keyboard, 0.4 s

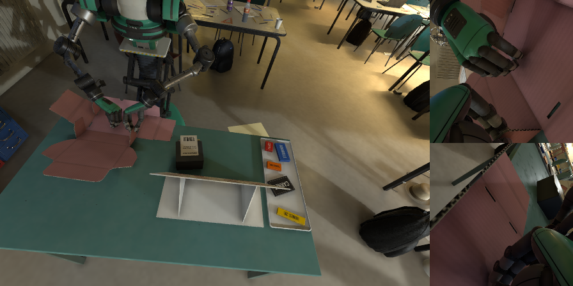R -405 759 670, -3 93 -37, 99 -1 -11, 0, tips 13 39 123, 21 47 123, 4 50 125, -13 51 122, -27 53 109. L -288 710 606, -5 82 -57, 100 0 -9, 0, tips 14 -40 124, 19 -52 125, 5 -52 124, -13 -51 122, -27 -50 110. Base. Camera 1557, 10 78 62, 99 -13 0

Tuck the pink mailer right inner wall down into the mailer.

L> f5 w25 k7 j1 thumb 1 0 0 middle 0 -1 1 ring 0 0 -1
